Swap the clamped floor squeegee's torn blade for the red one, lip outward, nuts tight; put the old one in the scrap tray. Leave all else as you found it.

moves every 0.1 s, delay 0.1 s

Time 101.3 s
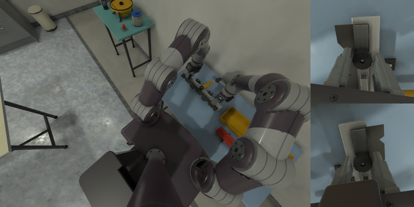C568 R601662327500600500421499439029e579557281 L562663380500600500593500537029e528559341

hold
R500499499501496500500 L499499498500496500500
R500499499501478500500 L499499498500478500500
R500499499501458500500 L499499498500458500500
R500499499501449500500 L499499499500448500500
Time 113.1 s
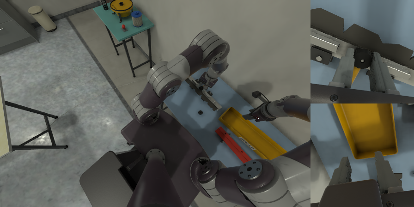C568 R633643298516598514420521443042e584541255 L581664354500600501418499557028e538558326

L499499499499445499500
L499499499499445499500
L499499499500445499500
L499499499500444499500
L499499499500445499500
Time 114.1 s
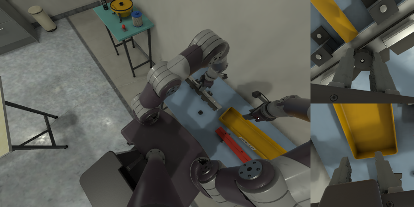C568 R633643298516598515420521443042e584541255 L581664354500600500490500400028e538558327

L499499500500489499500
L499499500
L499499500500504500500
L499499499500522500500
L500499499501541500500
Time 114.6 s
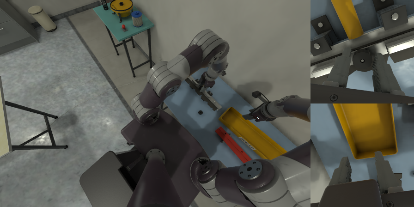C568 R633643298516598515420521443042e584541255 L581664354500600500503500400037e538558327

L500499500501550500500
L499499500500552500500
L498499500500552500500
L499499499500552500500
L499499499500551500500
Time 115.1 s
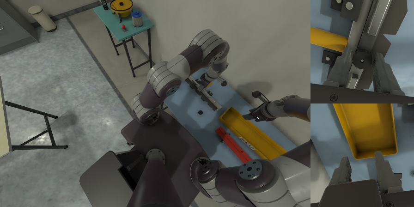C568 R633643298516598515420521443042e584541255 L581664354500600500421500439037e538558327

L499500500500552500500
L499500500500552500500
L499499500500552500500
L499499499500552500500
L499499499500551500500
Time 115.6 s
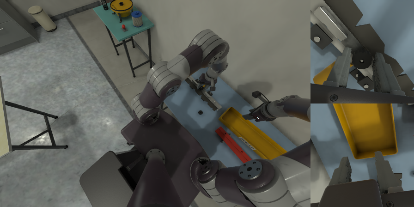C568 R633643298516598515420521443042e584541255 L581664354500600500405500532037e538558327

L499499499500552500500
L499499500501552500500
L500499500501552500500
L499499499500552500500
L499499499500552500500
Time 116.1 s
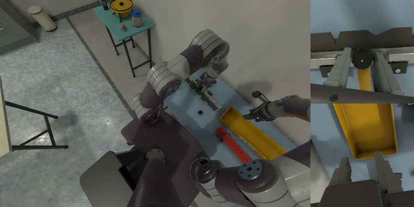C568 R633643298516598515420521443042e584541255 L581664354500600500474500596037e538558327

L499499500500552500500
L499499500500552500500
L499499500501552500500
L499499500501552500500
L499499499500552500500
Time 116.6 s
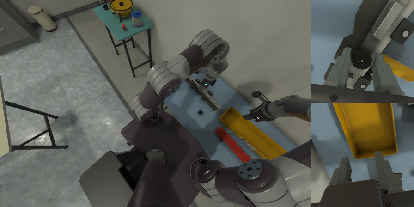C568 R633643298516598515420521443042e584541255 L581664354500600500566500575037e538558327

L499500499500552500500
L500500500500549500500
L499499500500531500500
hold
L499499499
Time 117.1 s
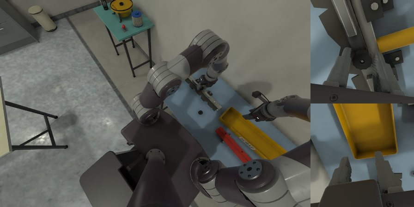C568 R633643298516598515420521443042e584541255 L581664354500600500600500509037e538559327

L499499499500500500481
hold
hold
hold
L499499500500496500500
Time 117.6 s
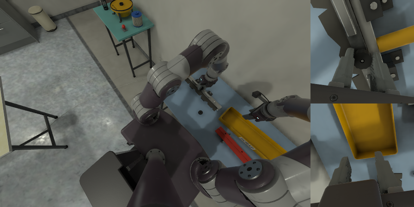C568 R633643298516598515420521443042e584541255 L581664354500600500600500509029e538558327

L499499500500478500500
L499499500500458500500
L499499500500450500500
L499499500500449500500
L499499500500448500500
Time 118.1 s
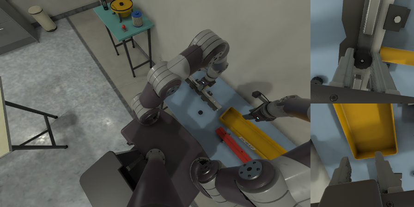C568 R633643298516598515420521443042e584541255 L581664354500600500576500565029e538559327

L499499500500449500500
L499499500500449500500
L499499500500448500500
L499499500500447500500
L499499500500448500500
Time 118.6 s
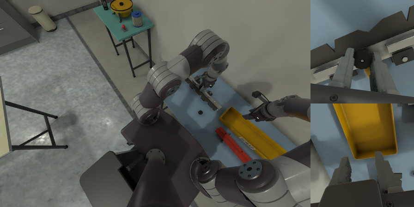C568 R633643298516598515420521443042e584541255 L581664354500600500488500599029e538558327

L499499500500449500500
L499499500500449500500
L499499500500448500500
L499499500500448500500
L499499500500448500500
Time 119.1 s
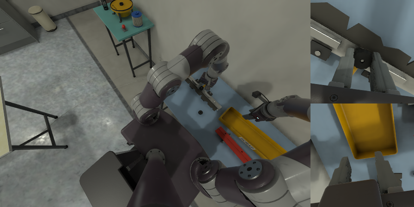C568 R633643298516598515420521443042e584541255 L581664354500600500411500545029e538559327

L499499500500448500500
L499499500500448500500
L499499499500449500500
L499499499500448500500
L499499500500448499500
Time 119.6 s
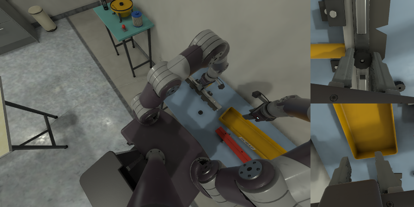C568 R633643298516598515420521443042e584541255 L581664354500600500408500460029e538559327

L499499500500448499500
L499499500500448500500
L499499500500449500500
L499499500500452500500
L499499500500470500500
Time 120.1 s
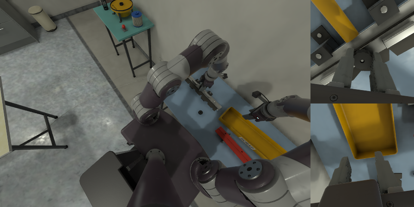C568 R633643298516598515420521443042e584541255 L581664354500600500491500400029e538558327

L499499500500490500500
hold
hold
L499499500500500500510
L499499500500500500508
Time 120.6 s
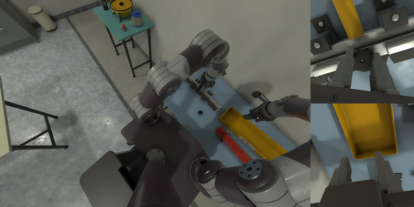C568 R633643298516598515420521443042e584541255 L581664354500600500509500400029e538558327

hold
hold
L499499499500503500500
L499499499500522500500
L499499499500541500500
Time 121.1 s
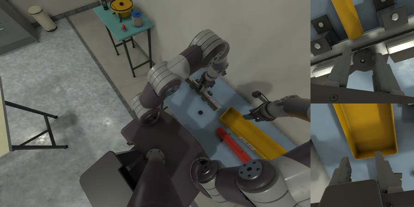C568 R633643298516598515420521443042e584541255 L581664354500600500507500400037e538558327

L499500499500551499500
L499500499500552499500
L499499500500551500500
L499499500500552500500
L499499500500552500500
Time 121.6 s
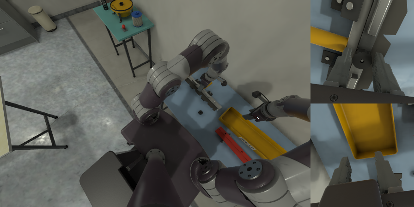C568 R633643298516598515420521443042e584541255 L581664354500600500421500439037e538558327

L499499499501551500500
L499499499501552500500
L499499499500552500500
L499499500500551500500
L499500500500552500500
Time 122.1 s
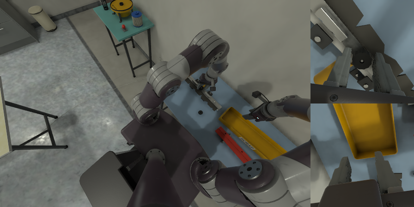C568 R633643298516598515420521443042e584541255 L581664354500600500405500532037e538558327

L499500500500552500500
L499499500500552500500
L499499499501552500500
L499499499501552500500
L499499499500552500500
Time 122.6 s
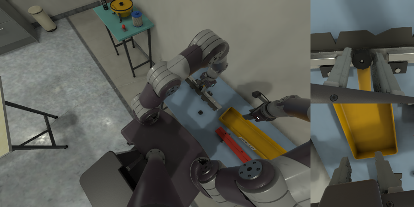C568 R633643298516598515420521443042e584541255 L581664354500600500474500597037e538558327

L500499500500551500500
L499499500501551500500
L499499500501552500500
L499499499500552500500
L499499499500553500500
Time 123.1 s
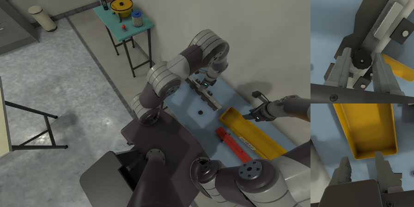C568 R633643298516598515420521443042e584541255 L581664354500600500565500576037e538558327

L499499500500552500500
L499499500501548500500
L499499500501530500500
L499499499
hold
